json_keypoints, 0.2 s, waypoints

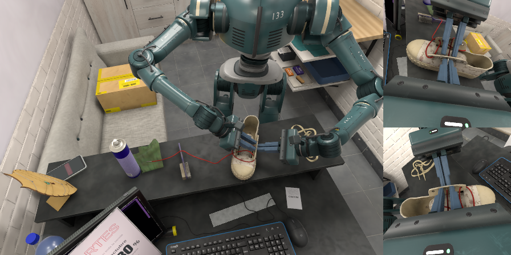R 470 21 78, -4 76 -65, 99 -7 -14, 14. L 469 54 64, -12 -89 -44, -99 6 15, 2. Base. Camera 951 -30 785, -59 -19 -79, -20 98 -9
{"right": {"points": [474.8, -70.1, 155.8, 453.3, 22.1, 80.1, 486.7, 19.9, 75.4]}, "left": {"points": [483.8, 160.3, 117.3, 458.3, 54.4, 65.7, 480.3, 53.1, 62.3]}, "base": [0.0, 0.0, 0.000]}

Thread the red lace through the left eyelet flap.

{"right": {"points": [474.7, -70.0, 155.8, 453.3, 22.2, 80.1, 486.7, 19.9, 75.4]}, "left": {"points": [483.8, 160.2, 117.3, 459.4, 54.3, 65.5, 479.2, 53.1, 62.5]}}
